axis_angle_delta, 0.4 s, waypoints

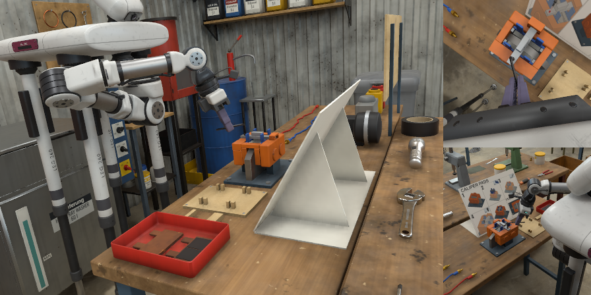R 586 -39 156, 26 25 -93, 74 -67 2, 4. Base. Camera 1107 -962 400, -49 82 -28, 87 48 -11

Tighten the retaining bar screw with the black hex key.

position: -1.6 2.1 -0.1; rotation: 0.02 0.01 -1.00 27.2; gripper: 0.0
base: 0.0 0.0 0.0
